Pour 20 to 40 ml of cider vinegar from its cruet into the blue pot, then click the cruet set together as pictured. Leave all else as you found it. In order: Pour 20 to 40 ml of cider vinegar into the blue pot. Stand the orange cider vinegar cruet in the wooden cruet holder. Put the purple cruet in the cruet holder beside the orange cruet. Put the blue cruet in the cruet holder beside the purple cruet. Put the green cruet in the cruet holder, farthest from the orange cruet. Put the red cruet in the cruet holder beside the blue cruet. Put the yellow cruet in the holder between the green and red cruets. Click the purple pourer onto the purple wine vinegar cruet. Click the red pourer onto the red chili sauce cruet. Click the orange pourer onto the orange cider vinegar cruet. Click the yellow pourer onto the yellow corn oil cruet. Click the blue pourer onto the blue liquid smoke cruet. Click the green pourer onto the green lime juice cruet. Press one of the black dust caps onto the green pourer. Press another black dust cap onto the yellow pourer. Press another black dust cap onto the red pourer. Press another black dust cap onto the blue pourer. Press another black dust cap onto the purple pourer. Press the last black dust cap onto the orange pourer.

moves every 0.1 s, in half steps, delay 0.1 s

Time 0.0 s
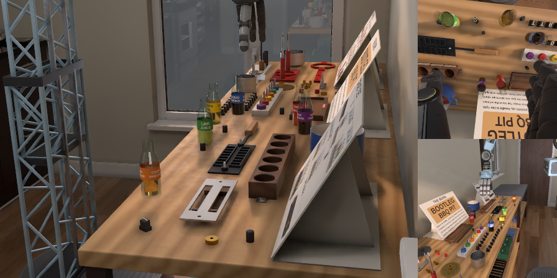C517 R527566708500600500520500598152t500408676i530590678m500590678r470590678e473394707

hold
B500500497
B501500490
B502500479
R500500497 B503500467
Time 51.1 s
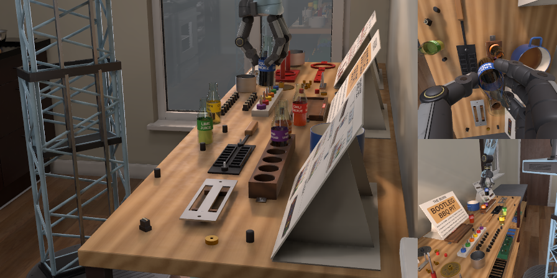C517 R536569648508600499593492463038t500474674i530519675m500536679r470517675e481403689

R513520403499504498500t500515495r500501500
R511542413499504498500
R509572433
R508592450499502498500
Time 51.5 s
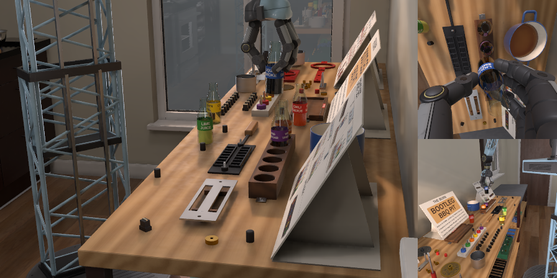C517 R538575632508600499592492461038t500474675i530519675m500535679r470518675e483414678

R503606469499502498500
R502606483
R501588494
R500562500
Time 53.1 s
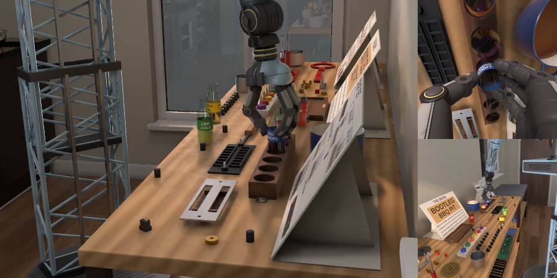C517 R537613627510599495591488461039t500473675i530519676m500535679r470518675e492442667

R500514500t500500499m500501500
Rm500499500
Rt500501500
hold
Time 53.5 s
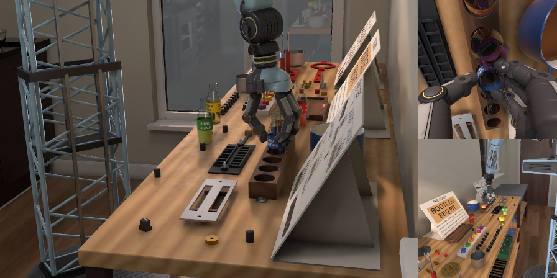C517 R537616627510599494591488461042t500472675i530520675m500537679r470518675e492443666

Rt500499500i500502500m500501500r500503500
R499498498t500494500i500507500m500505499r500508500
Rt500488501i500514502m500508499r500515502
R500498500t500486501i500517503m500510499r500518503
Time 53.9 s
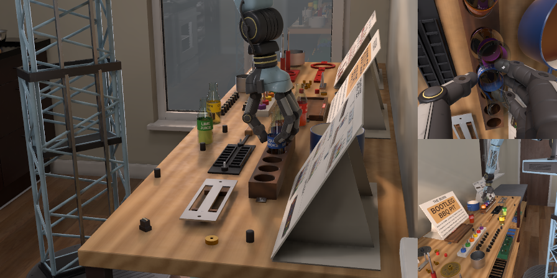C517 R537616627510599494591488461047t500469675i530523675m500540679r470523675e492443666

Ri500515502m500506499r500516502
Ri500510501m500502500r500510501
Rm500499500
R499496498t500498500m500498500
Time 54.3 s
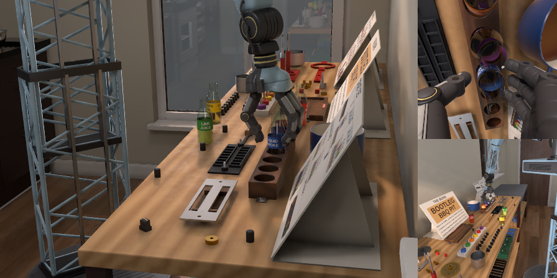C517 R537616627510599494591488461066t500458676i530540678m500547678r470540678e492443666

R499482498m500497500
R500464500t500498500i500502500r500502500
R498444501m500498500
R495432504m500498500
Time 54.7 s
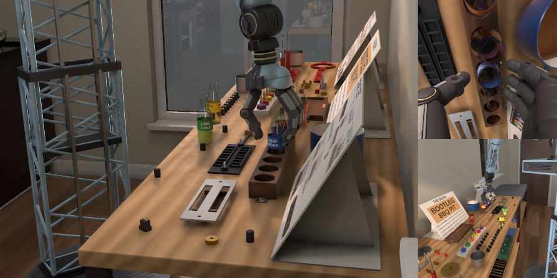C517 R537611627511599494591488461064t500456676i530542678m500544678r470541678e490438667

R489424512501498502500
R479420525501496502500e484426534
R460424546501494504500e479420538
R442438568501492504500e472420536
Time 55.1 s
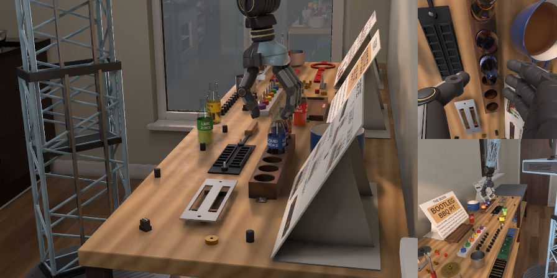C517 R534595630510599495592488462064t500456676i530542678m500543678r470542678e486423673

R425460582503492503500e472430529
R418480592504490505500e476444525
R414498597504490507500
R414508600502490506500
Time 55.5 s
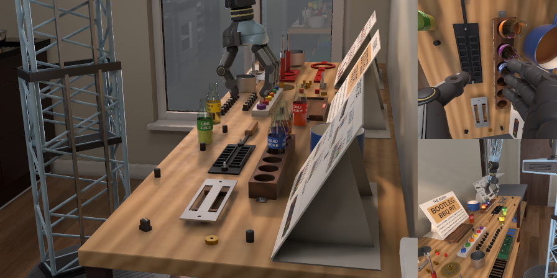C517 R519588647508600496594491468064t500456676i530542678m500543678r470542678e481410679

R411512600504490505500
R414512597504490505500
R416516590504492505500
R428518583503494503500
